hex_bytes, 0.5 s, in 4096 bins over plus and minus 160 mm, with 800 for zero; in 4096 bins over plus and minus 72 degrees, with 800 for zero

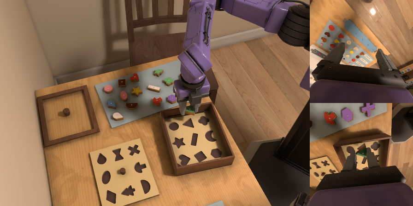R 106 811 597, 1 100 0, 97 -1 25, 32. L 319 666 187, 0 100 0, 80 0 -59, 94. Base. Camera 1694, 0 80 61, 100 0 0

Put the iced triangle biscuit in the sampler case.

7AF80086980C80481AB6B800800800800800800000800800800
